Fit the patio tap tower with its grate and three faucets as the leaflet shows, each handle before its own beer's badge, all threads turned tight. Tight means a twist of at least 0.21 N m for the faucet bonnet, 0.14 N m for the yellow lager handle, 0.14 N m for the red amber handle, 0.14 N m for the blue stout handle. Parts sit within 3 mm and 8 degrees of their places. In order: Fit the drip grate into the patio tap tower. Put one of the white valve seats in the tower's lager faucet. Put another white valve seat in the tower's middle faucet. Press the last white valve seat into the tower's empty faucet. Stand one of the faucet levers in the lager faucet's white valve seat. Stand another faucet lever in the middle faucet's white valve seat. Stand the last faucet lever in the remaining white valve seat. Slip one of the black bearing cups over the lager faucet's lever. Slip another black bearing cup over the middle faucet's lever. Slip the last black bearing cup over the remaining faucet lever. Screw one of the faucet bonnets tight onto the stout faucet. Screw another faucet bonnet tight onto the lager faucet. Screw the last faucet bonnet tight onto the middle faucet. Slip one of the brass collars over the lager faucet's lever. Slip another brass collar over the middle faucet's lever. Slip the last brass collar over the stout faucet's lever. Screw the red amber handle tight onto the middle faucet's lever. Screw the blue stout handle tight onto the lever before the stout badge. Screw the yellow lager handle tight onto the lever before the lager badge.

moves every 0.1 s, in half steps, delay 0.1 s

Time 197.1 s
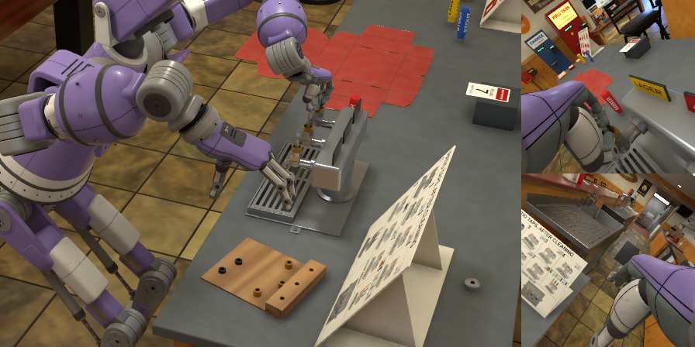C534 R505696529513599504598488485096t515488623i521606624m504606625r487607622e412683551 L542759709510599509442513419004t518467606i519441608m506455565r490458557e506697755

L500498500500500500500t500502500i500498500
L500488500t500503501i500497500
L500472500t500504501e494482500
L500458500t499504500i499494499m500501503r500501503e491476501
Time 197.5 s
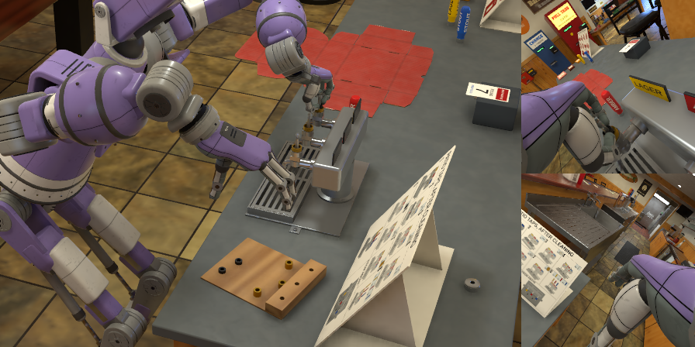C534 R505696529513599504598488485096t515488623i521606624m504606625r487607622e412683551 L542758709510599509442513420007t518469607i518439609m506455565r490458557e505697755

L500450500m500501506r500501505e489474500
L500452500m500501507r500502506
L500460500m500500505r500501505
L500476500m500500503
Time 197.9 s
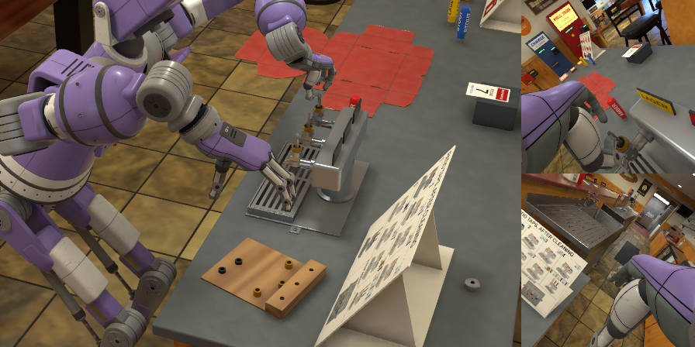C534 R505696529513599504598488485096t515488623i521606624m504606625r487607622e412683551 L542749709510599509442513420013t517473607i518433608m506457570r490459562e503692755

Lm500500502r500500502
hold
hold
L498480489500506500500
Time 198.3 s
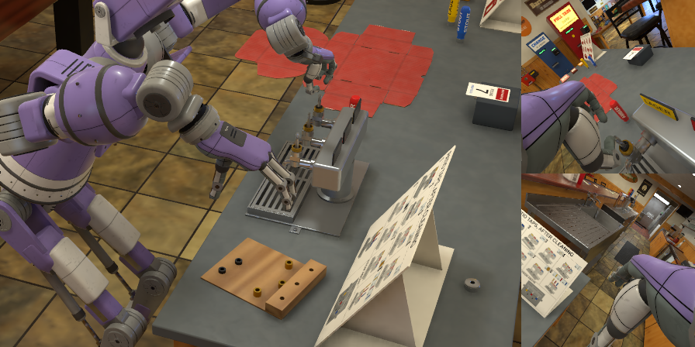C534 R505696529513599504598488485096t515488623i521606624m504606625r487607622e412683551 L542746709510599509442513420014t517473607i517433608m506457574r490460566e503691756

L493464472500518500500
L482470434500542500500
L471490400501564503500e510476467
L463502380501576503500e515480459
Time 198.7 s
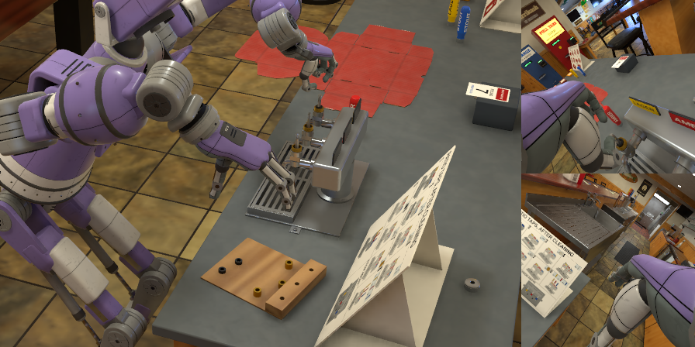C534 R505696529513599504598488485096t515488623i521606624m504606625r487607622e412683551 L540741700512599507427513433014t517473607i517433608m506457574r490460566e503689754

L460506377499580502500e515486459
L457512378499578502500e519494460
L455514379500578500500e520496456
L451520378500580500500e521502454
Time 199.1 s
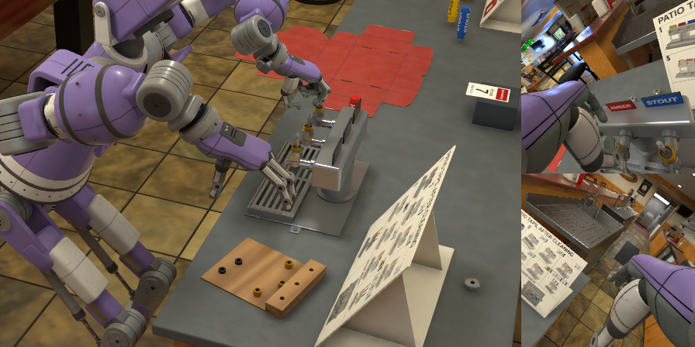C534 R505696529513599504598488485096t515488623i521606624m504606625r487607622e412683551 L532743675513599502403513481014t517473607i517433608m506457574r490460566e506685745

L450524380499578502500e521506454
L451532384499576502500e523516453
L450536386497574501500e525524449
L447546389497574501500e526532446
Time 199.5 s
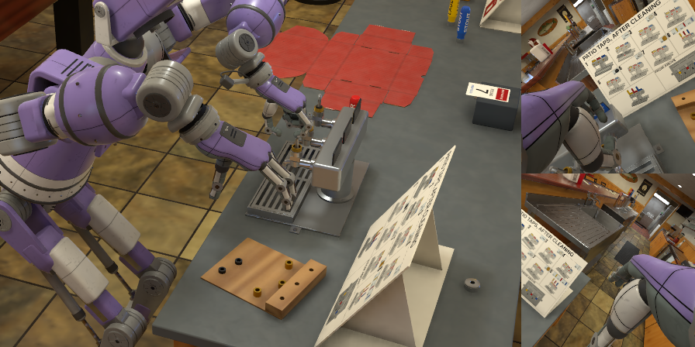C534 R505696529513599504598488485096t515488623i521606624m504606625r487607622e412683551 L522748651512599496407513534014t517473607i517433608m506457574r490460566e511686734

L446556391499572502500e528538442
L449564400499568502500e526548441
L450572405497564501500e523552438
L451584412498560499500e521558437
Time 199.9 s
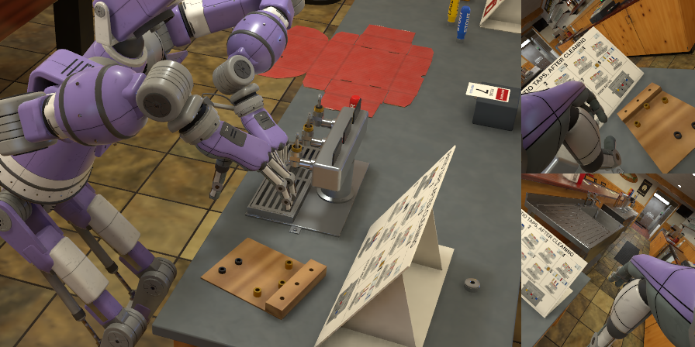C534 R505696529513599504598488485096t515488623i521606624m504606625r487607622e412683551 L511759629508599492434511574014t517473607i517433608m506457574r490460566e516693722

L454594421498556499500e516564438
L460604434497546501500
L468606448497538501500
L480594467500524500500
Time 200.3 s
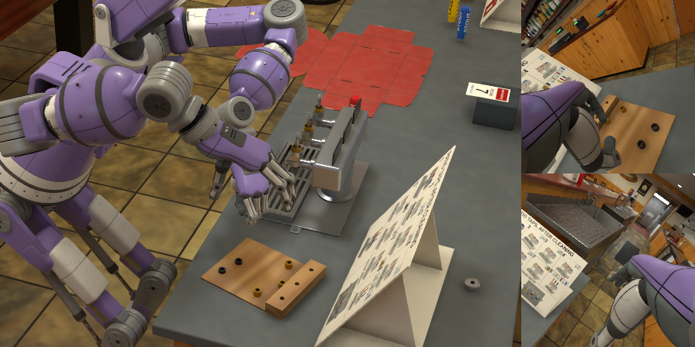C534 R505696529513599504598488485096t515488623i521606624m504606625r487607622e413684551 L502778614504599489464512593014t517473607i517433608m506457574r490460566e519705709

L491572484500512500500e500554477
L498540495e500528494
hold
hold
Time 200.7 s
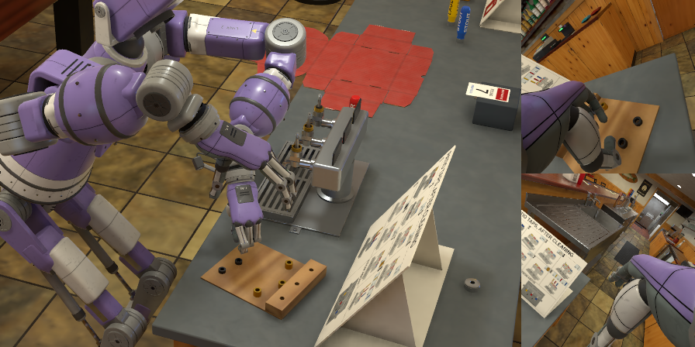C534 R505696529513599504598488485096t515488623i521606624m504606625r487607622e412683551 L500790611503599489472512595014t517473607i517433608m506457574r490460566e520716703

hold
L500516500
L500534500498500499500
L500546500
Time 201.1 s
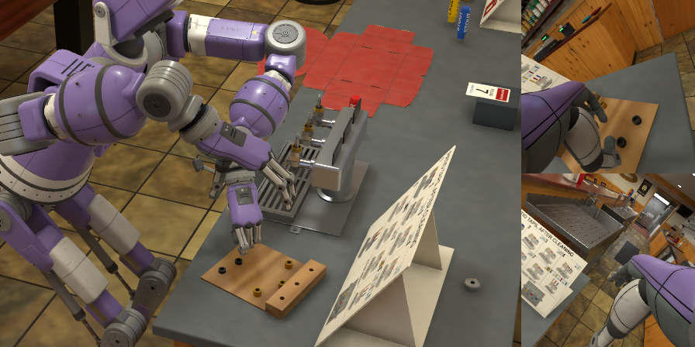C534 R505696529513599504598488485096t515488623i521606624m504606625r487607622e412683551 L500793611503599489472512595014t517473607i517433608m506457574r490460566e520717703

L500544500
L500538500
L500528500
L500516500
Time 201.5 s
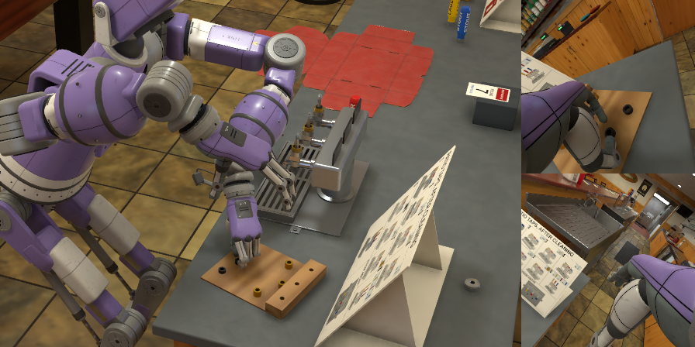C534 R505696529513599504598488485096t515488623i521606624m504606625r487607622e412683551 L500801611504599488472512595014t517473607i517433608m506457574r490460566e519726703

hold
hold
Lt500495500i500505500
hold
Li501505500
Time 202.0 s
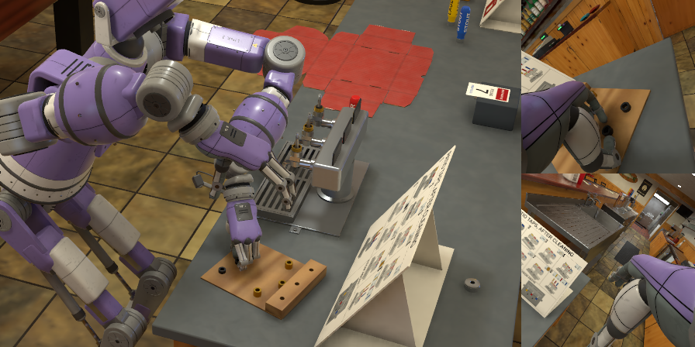C534 R505696529513599504598488485096t515488623i521606624m504606625r487607622e412683551 L500802611504599488472513595012t517472606i517434608m506457574r490460566e519727703

Li501505500
Li501505500
Lt501498500i500502500
Lt501501500i500501499
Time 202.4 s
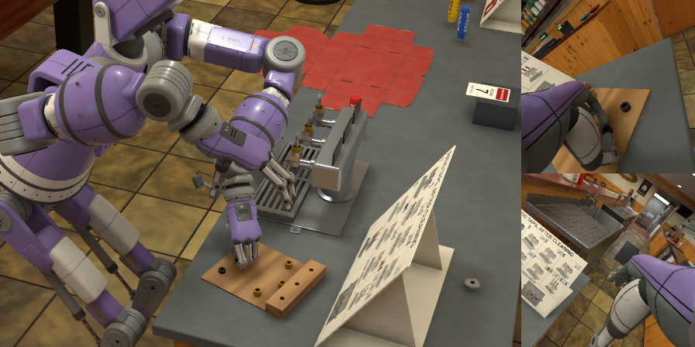C534 R505696529513599504598488485096t515488623i521606624m504606625r487607622e412683551 L500802611504599488472513595005t517468606i518440608m506457574r490460566e519727703

Lt501499499i500503498m500500497r500500497
L500500500
L500496500t500497499i500504499m500500497r500500497e501490498
L500490500t500497499i501504499m500500497r500500497
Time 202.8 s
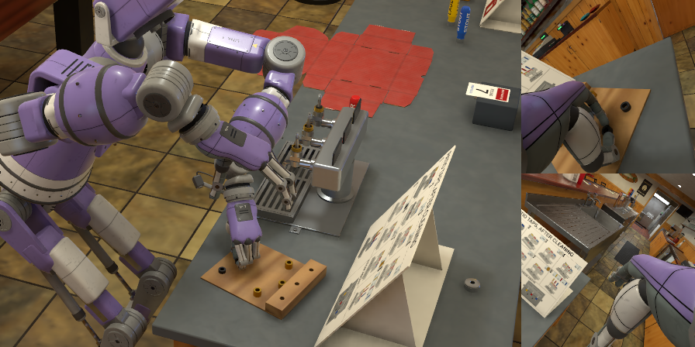C534 R505696529513599504598488485096t515488623i521606624m504606625r487607622e412683551 L500802611504599488472513595005t518468606i518441607m507456572r490460563e519727703

L501486498t500498499i501503499m500500497
L500480500m500500497r500499498
L500472500i500503499
L500474500t499499499
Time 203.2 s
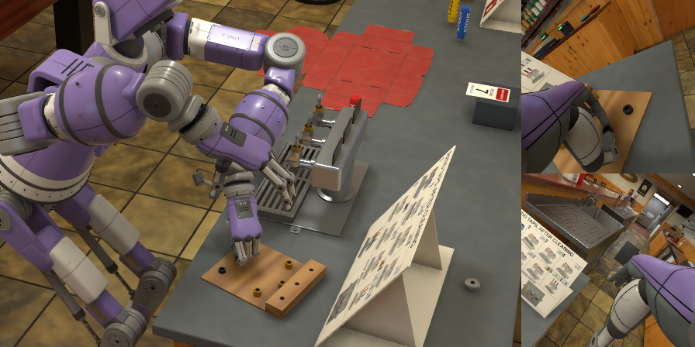C534 R505696529513599504598488485096t515488623i521606624m504606625r487607622e412683551 L500799610504599488472513595004t518467606i519441608m507456568r490460560e519725703

hold
hold
L500500500
hold
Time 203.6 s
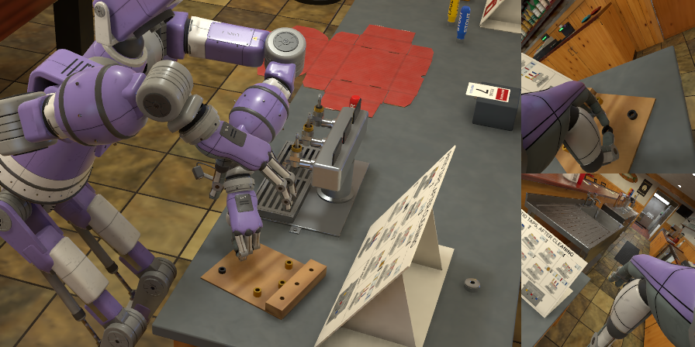C534 R505696529513599504598488485096t515488623i521606624m504606625r487607622e412683551 L500796610504599488472513595004t517467606i518441608m507456567r490459560e520722704

L501486504500496500500
L504460512500488500500
L513430528500474500500e503452522
L523406547500456500500e502438535
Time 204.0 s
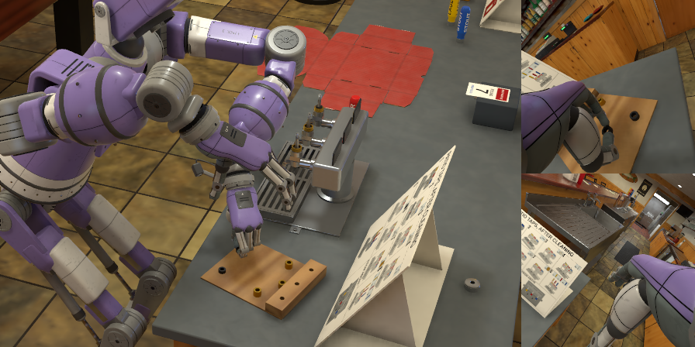C534 R505696529513599504598488485096t515488623i521606624m504606625r487607622e412683551 L500793612504599488469513594004t517467606i518441608m507456567r490459560e520720705

L530394564502440501500e499430538
L536394577502430501500e497432537
L536402581503426499500i501503498m500500501e491432531
L539408587503420499500t500498499i501504498e489434526
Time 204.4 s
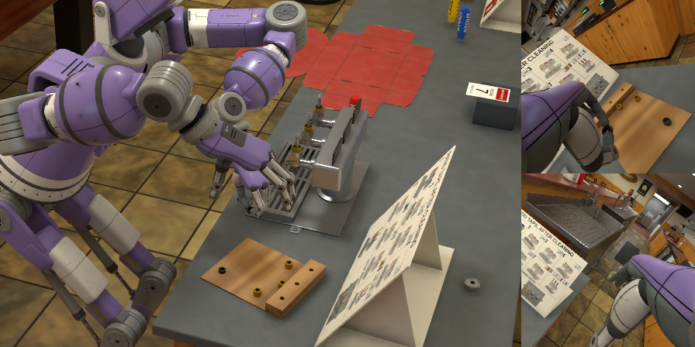C534 R505696529513599504598488485096t515488623i521606624m504606625r487607622e412683551 L506773624508599490436512576004t517467606i518441608m507456567r490459560e520707712

L542414590504416499500m500499499r500499499e486438520
L544420590504416501500m500499498e484446520
L545430593504414501500r500499498e483452517
L545440593504412499500m500500498e479442516
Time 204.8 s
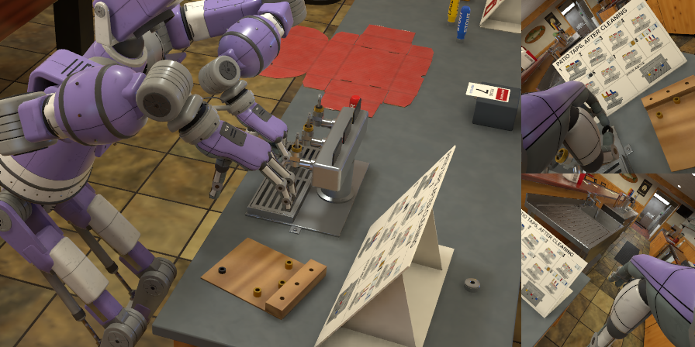C534 R505696529513599504598488485096t515488623i521606624m504606625r487607622e412683551 L514755642511599497405512529004t517467606i519441608m507456567r490458559e517696718

L547452594504410499500e475436516
L545462593504412501500e472442518
L546472596502412501500e479462522
L547480594502414501500e480468520
